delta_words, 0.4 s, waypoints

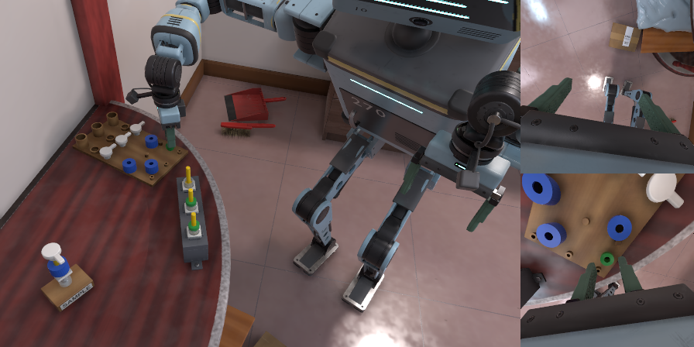R -185 754 881, 0 100 0, -30 0 95, 36. L 350 507 465, 0 100 0, -77 0 63, 110. Base. Camera 805, 6 70 71, 100 -9 0

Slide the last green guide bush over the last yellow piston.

R left 1 down 19 L right 0 B500500500
